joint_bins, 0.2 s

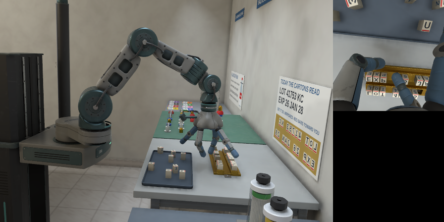R joints 39 -61 28 97 3 53 -36, 582 39 67, 4 -2 -100, 57 82 1, 26, tips 0 -23 158, 124 0 138, 0 23 158, -124 0 138. Torso joints 588. Base. Camera 570 -1082 437, -13 97 -19, 99 14 5

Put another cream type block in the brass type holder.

154 107 106 164 125 112 46 42 128 128 128 128 128 128 128 128 128 128 128 128 128 128 128 128
